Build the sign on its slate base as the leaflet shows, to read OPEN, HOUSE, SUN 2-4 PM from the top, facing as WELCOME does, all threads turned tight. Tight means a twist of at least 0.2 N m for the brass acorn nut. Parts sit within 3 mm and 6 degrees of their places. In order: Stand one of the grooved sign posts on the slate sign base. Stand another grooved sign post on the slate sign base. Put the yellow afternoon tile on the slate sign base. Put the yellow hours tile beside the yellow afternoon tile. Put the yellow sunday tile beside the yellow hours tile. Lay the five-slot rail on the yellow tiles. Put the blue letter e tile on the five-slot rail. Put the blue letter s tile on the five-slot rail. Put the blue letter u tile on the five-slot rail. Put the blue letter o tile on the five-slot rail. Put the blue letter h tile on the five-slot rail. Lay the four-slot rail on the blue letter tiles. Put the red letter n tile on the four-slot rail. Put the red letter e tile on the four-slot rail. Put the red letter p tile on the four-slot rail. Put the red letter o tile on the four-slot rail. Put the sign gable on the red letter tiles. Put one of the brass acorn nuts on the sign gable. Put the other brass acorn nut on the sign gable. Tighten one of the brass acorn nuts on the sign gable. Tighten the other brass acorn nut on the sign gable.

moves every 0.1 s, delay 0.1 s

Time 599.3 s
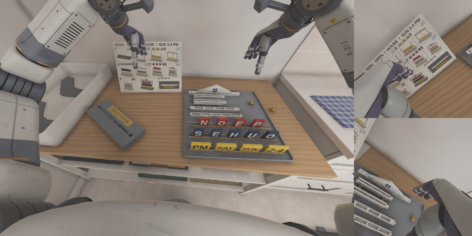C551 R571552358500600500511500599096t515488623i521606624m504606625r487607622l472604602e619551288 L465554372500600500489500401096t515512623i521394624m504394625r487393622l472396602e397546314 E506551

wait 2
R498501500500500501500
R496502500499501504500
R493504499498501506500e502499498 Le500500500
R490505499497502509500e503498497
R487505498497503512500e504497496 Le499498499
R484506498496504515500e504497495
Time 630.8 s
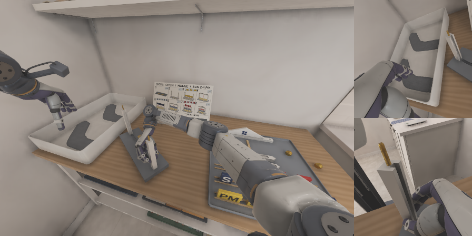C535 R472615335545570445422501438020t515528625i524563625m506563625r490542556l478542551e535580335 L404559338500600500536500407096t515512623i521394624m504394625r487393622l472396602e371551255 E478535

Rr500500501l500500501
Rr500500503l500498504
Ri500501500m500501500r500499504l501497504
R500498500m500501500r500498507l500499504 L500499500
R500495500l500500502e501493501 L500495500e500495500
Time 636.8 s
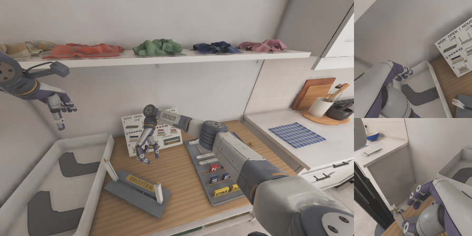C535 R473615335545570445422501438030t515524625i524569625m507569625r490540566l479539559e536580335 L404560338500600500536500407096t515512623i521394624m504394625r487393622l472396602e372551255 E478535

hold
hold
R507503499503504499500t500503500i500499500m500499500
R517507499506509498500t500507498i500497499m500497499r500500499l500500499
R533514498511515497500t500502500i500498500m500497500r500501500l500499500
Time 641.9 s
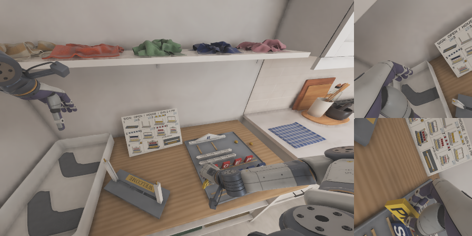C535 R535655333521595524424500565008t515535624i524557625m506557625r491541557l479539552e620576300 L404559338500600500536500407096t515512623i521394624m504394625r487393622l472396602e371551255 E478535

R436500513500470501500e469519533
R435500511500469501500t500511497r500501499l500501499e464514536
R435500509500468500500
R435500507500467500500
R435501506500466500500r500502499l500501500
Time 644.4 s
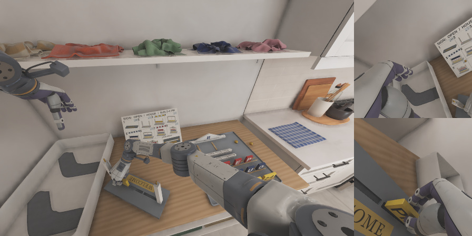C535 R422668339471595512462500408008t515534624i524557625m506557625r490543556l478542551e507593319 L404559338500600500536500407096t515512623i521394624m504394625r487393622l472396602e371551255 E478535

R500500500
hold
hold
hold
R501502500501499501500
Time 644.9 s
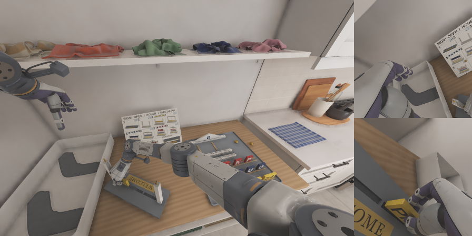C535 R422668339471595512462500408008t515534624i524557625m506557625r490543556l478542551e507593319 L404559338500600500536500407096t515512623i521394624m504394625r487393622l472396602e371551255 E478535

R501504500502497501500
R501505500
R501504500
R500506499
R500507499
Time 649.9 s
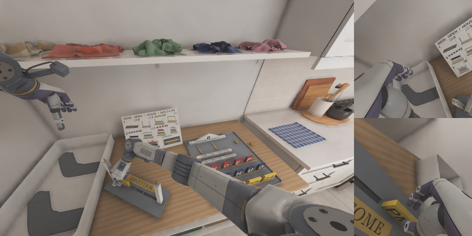C535 R425664339470594514462502408025t515527625i524566625m506567625r490540566l479539560e513603316 L404559338500600500536500407096t515512623i521394624m504394625r487393622l472396602e372551255 E478535

R540483502499513500500e566519515
R552482502499517501500e575521510
R559481502499520501500e579521502
R563481503500521501500
R565481504500522500500
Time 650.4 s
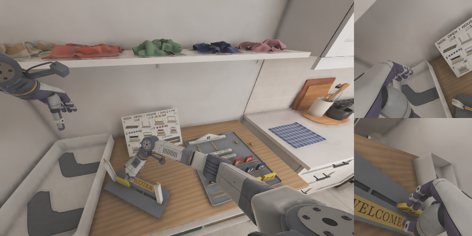C535 R450656340475594522437501422025t515527625i524566625m506567625r490540566l479539560e549613319 L404559338500600500536500407096t515512623i521394624m504394625r487393622l472396602e371551255 E478535

R564481505500522500500
R564482505499522500500
R563482506499522500500
R564482507499523500500
R564481509500523500500
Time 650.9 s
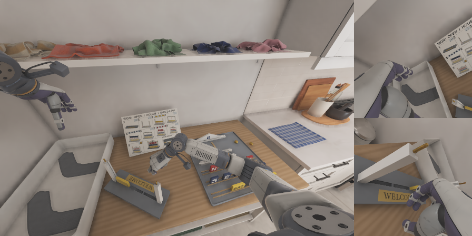C535 R478648343483594529415501448025t515527625i524566625m506567625r490540566l479539560e577612315 L404559338500600500536500407096t515512623i521394624m504394625r487393622l472396602e371551255 E478535

R564481510500522500500
R564482511500522500500
R563483513499522500500
R563484514499522500500
R563486516499522500500
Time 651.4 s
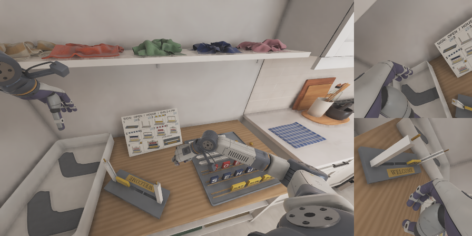C535 R513638349495594533401500487025t515527625i524566625m506567625r490540566l479539560e611596301 L404559338500600500536500407096t515512623i521394624m504394625r487393622l472396602e371551255 E478535

R564490515500521500500
R565493515500521500500
R565498512500520500500
R566502509500519500500
R566506506500518500500
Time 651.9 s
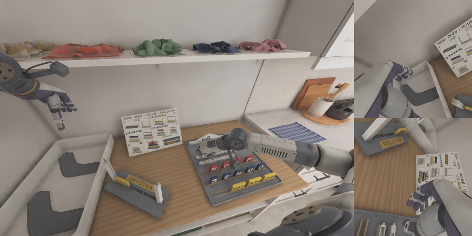C535 R545635355506595532402499522025t515527625i524566625m506567625r490540566l479539560e628563290 L404559338500600500536500407096t515512623i521394624m504394625r487393622l472396602e371551255 E478535

R567508503500517499500
R567510501500517500500e497442489
R567512499500517500500
R567513497500517500500
R567515496500517500500
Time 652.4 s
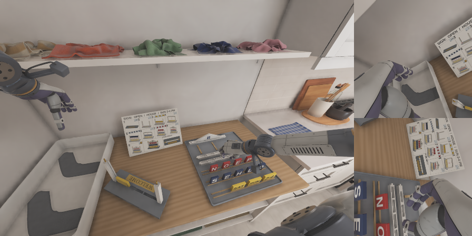C535 R575640355514595529411499546025t515527625i524566625m506567625r490540566l479539560e628539285 L404559338500600500536500407096t515512623i521394624m504394625r487393622l472396602e372551255 E478535

R566517495500518500500
R565519495499519500500
R557519495499518500500
R550518495499516499500
R543517496500515499500
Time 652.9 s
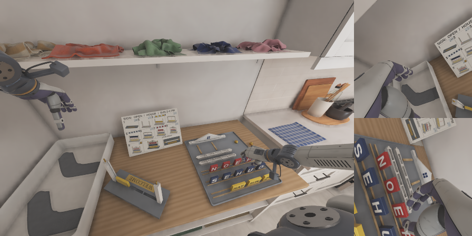C535 R605648352521595523429499570025t515527625i524566625m506567625r490540566l479539560e631539276 L404559338500600500536500407096t515512623i521394624m504394625r487393622l472396602e371551255 E478535

R543518495500516499500e510526474
R543520496500517500500e508528478
R545522495500519500500e506526482
R547525496500521500500e504529485 Le500500500
R547527495500522499500e502531488 Le500501500
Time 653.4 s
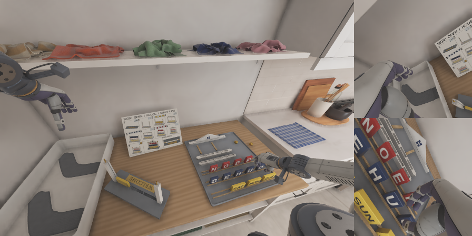C535 R629660349527595515455499589025t515527625i524566625m506567625r490540566l479539560e635555264 L404560338500600500536500407096t515512623i521394624m504394625r487393622l472396602e371552255 E478535

R539524496500520500500e501528490 Le500501500
R527517497500515500500e500521494
R514509499500508500500e500512497
Re500506498
R500500500
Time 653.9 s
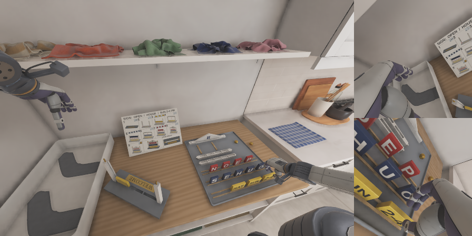C535 R641666347530595508475499597025t515527625i524566625m506567625r490540566l479539560e635562262 L404559338500600500536500407096t515512623i521394624m504394625r487393622l472396602e371551255 E478535

R499500500
hold
hold
R500508499
R500515499500501500500t500506500i500496500m500495500
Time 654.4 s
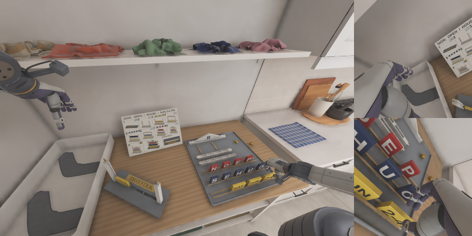C535 R641666347530595508475499597025t515527625i524566625m506567625r490540566l479539560e635563261 L404559338500600500536500407096t515512623i521394624m504394625r487393622l472396602e371551255 E478535

R502516500500501499500e498507510
R501512501t500506500i500496500m500495500e498495518
R500509500t500506500i500495500m500495500e498489522
R499509499t500505500m500495500e497492521
R499507500500500501500t500506500i500495500m500495500e497491519
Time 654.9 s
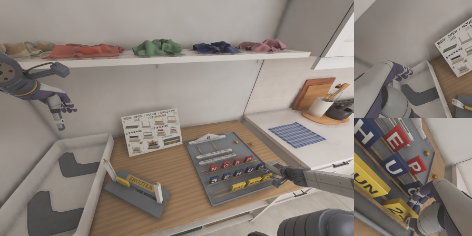C535 R641673347531595508475500597011t515534625i524560625m506560626r490540566l479539560e634565267 L404560338500600500536500407096t515512623i521394624m504394625r487393622l472396602e371551255 E478535

Rt500502499i500499500m500499499e498496512
R499502500t501507497i499498499m500498498l500500499
Rt502511496i499497499m499496498r500500497l500500497
Rt502513496i499495498m499494498l501500497
hold
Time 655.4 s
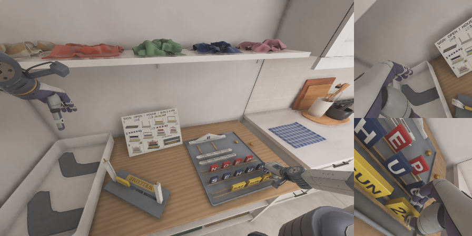C535 R641675347530595508475500597008t515536624i524559625m506559625r491540563l479539557e634562272 L404559338500600500536500407096t515512623i521394624m504394625r487393622l472396602e371551255 E478535

Rm500494497r500500497l501501498
Rl501501498
Rr499500497l500500498
R500499500r499500497l500500498
R500492500
R499483501r500501497l500501498
R493476505
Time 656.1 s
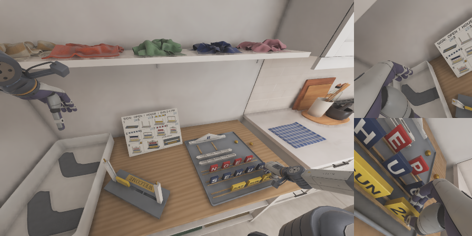C535 R641674347530595508475500597008t515536624i524559625m506559625r490540559l479540554e634562271 L404559338500600500536500407096t515512623i521394624m504394625r487393622l472396602e371551255 E478535

R485473511500499500500
R475471517500498500500r500501499l500501499
R465471522500496500500
R457471525500494500500
R448473525500492500500r500501499
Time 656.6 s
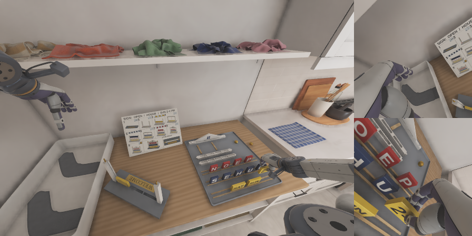C535 R632661353530595509473500596008t515536624i524559625m506559625r490542557l478541552e633551275 L404559338500600500536500407096t515512623i521394624m504394625r487393622l472396602e371551255 E478535

R442475523500489500500
R436480519500485500500
R434484515500482500500
R432490509500480500500
R432494505500478500500
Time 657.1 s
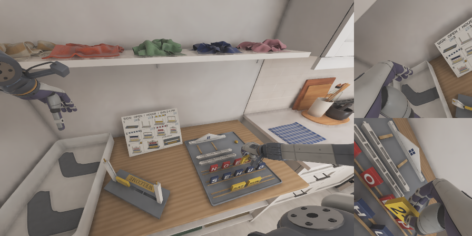C535 R601650364528595515451500587008t515536624i524559625m506559625r490542556l478542551e630550283 L404559338500600500536500407096t515512623i521394624m504394625r487393622l472396602e371551255 E478535

R431497500500476500500
R431499497500474500500
R431502494500473500500
R432504493500473501500
R432506491500473501500
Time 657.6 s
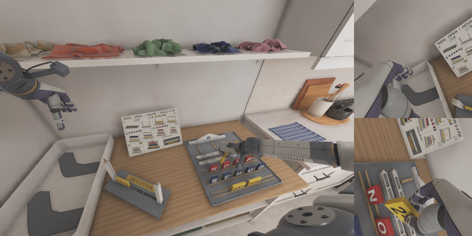C535 R570649364520595524423501563008t515536624i524559625m506559625r490542556l478542551e629559288 L404559338500600500536500407096t515512623i521394624m504394625r487393622l472396602e371551255 E478535

R432507490500472500500e485534522
R433508488501472500500e480534525
R433508487501472500500
R433511484500472500500
R434510484500472500500
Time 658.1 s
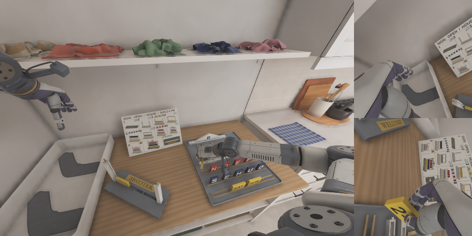C535 R537652359507595531402500522008t515536624i524559625m506559625r490542556l478542551e621576299 L404559338500600500536500407096t515512623i521394624m504394625r487393622l472396602e371551255 E478535

R435510483500471500500
R435510482500471500500
R434510481500471500500
R435509481500472500500
R435508481500473500500
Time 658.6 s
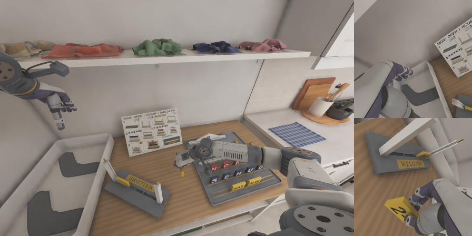C535 R504657351493595530403501474008t515536624i524559625m506559625r490542556l478542551e602593312 L404559338500600500536500407096t515512623i521394624m504394625r487393622l472396602e371551255 E478535

R435508480500473500500
R435507479500474500500e439516520
R435505478500474500500e435512518
R435504477500474500500e432509514
R437504476500475500500e430508509
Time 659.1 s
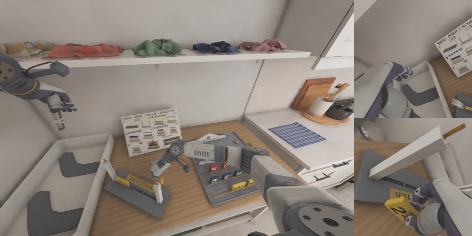C535 R468661340479595523427501431008t515536624i524559625m506559625r490542556l478542551e567603324 L404559338500600500536500407096t515512623i521394624m504394625r487393622l472396602e371551255 E478535

R441506478500475500500e431505503
R449509480500475500500e434503498
R467513487500480500500
R484515493500487501500
R497512498
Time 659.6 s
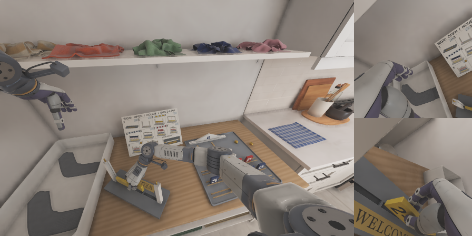C535 R445665331473595514457501410008t515536624i524559625m506559625r490542556l478542551e542605325 L404559338500600500536500407096t515512623i521394624m504394625r487393622l472396602e372551255 E478535

R501505500
hold
hold
hold
R499501500500499499500
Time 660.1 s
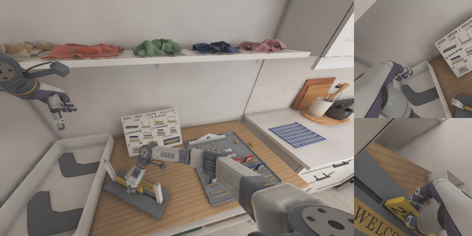C535 R444668330471595512462500408008t515536624i524559625m506559625r490542556l478542551e539606324 L404559338500600500536500407096t515512623i521394624m504394625r487393622l472396602e371551255 E478535

R499502501499497499500
R498503501499496500500t500511496i499494498m500495498
R498503501499497500500
R499503501
R500503501
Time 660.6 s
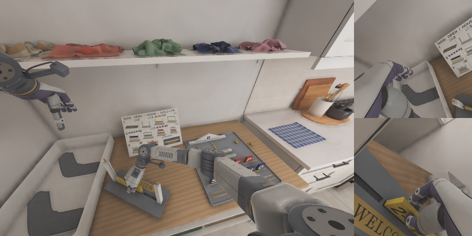C535 R443669330471595510465499406008t515536624i524559625m507559625r490542556l478542551e536606323 L404559338500600500536500407096t515512623i521394624m504394625r487393622l472396602e371551255 E478535

R500506500
R500508500
R500507500
hold
Rt503510497
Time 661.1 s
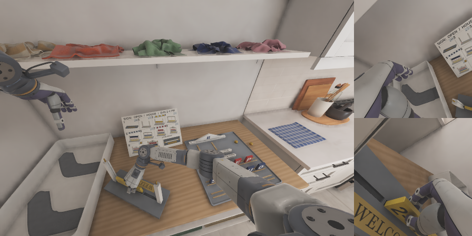C535 R443671331471595510466499406007t514537624i524559625m507559625r490542556l478542551e535607323 L404559338500600500536500407096t515512623i521394624m504394625r487393622l472396602e371551255 E478535

hold
hold
R501501502
R501498501
R501495501
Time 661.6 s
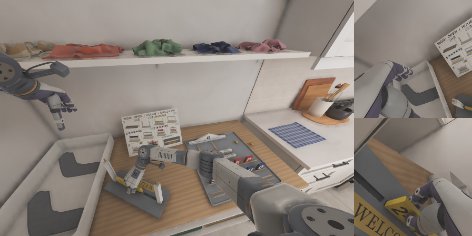C535 R443671331471595510466499406007t514537624i524559625m507560625r490542556l478542551e535607323 L404559338500600500536500407096t515512623i521394624m504394625r487393622l472396602e371551255 E478535

R501493501
hold
hold
hold
hold
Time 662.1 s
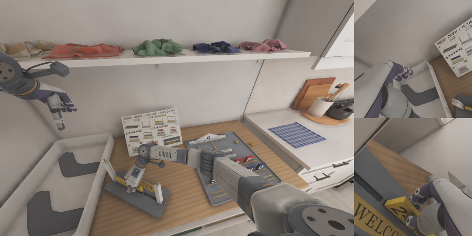C535 R443669331471595510465499406008t515536624i524559625m507559625r490542556l478542551e536606323 L404559338500600500536500407096t515512623i521394624m504394625r487393622l472396602e371551255 E478535

hold
R500501500498500502500
R500501500497500503500
R501502500496501504500
R501502501497501504500
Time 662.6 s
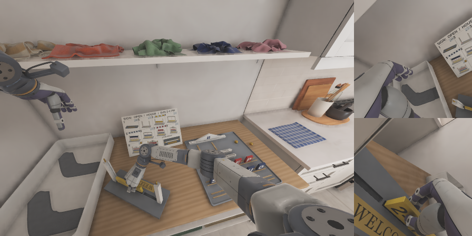C535 R443669331469595508465496406008t515536624i524559625m507559625r490542556l478542551e537607323 L404559338500600500536500407096t515512623i521394624m504394625r487393622l472396602e371551255 E478535

R501503501498501503500
R500504501
R500507500
R500508499
R500506499
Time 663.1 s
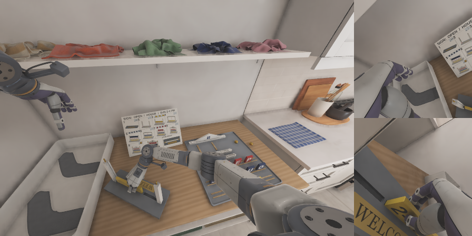C535 R443671331466594506465493407008t515536624i524559625m507559625r490542556l478542551e537609321 L404559338500600500536500407096t515512623i521394624m504394625r487393622l472396602e371551255 E478535

hold
Rt503510497m499494498
hold
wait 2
Rt502508498i499495498m500496498
Rt501503499i500498499m500498499
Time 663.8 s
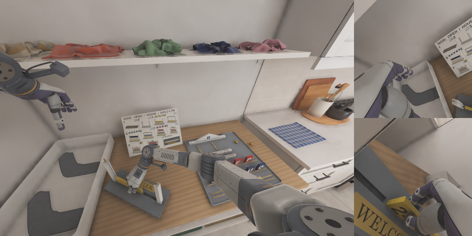C535 R443672331466594506465493407008t515536624i524559625m506559625r490542556l478542551e537609321 L404559338500600500536500407096t515512623i521394624m504394625r487393622l472396602e371551255 E478535

R500500500t500499500i500501500m500501500
Rt500497500i500504500m500504500
Rt500495500i500505500m500505500
Rt500493500i500507500m500507500r500500503l500499501
Ri500504500m500504500r500499504l501498505
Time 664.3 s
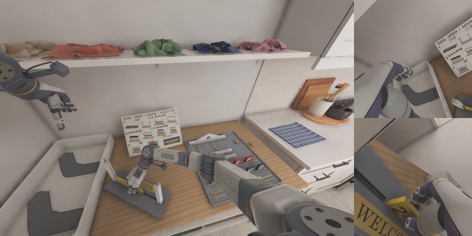C535 R443672331466594506465493407014t515533624i524562625m506562625r490542556l478542551e537609321 L404559338500600500536500407096t515512623i521394624m504394625r487393622l472396602e371551255 E478535

Rr500498507l500499504
Rr500500504l500499503
Rr500500504l500500502e498509493
R499499500r500500502e497516486
Rr500500502l501500502e495519482
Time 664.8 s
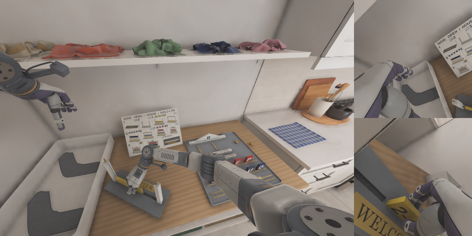C535 R443672331466594506465493407024t515527624i524566625m506566625r490541563l478540556e537610320 L404559338500600500536500407096t515512623i521394624m504394625r487393622l472396602e371551255 E478535

Rr500500502e494517482
Rl500500502e493517482
Rr500499501e492516482
Re491514483
Rl501499501
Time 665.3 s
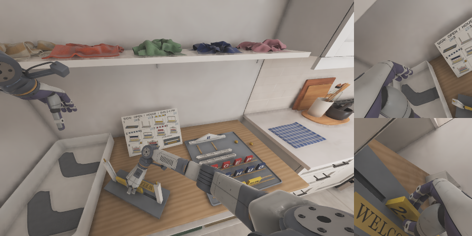C535 R443672331466594505465492407024t515527624i524566625m506566625r490541566l478540559e533620310 L404559338500600500536500407096t515512623i521394624m504394625r487393622l472396602e371551255 E478535

R500501500
hold
hold
hold
R500491500
R501482500500501500500
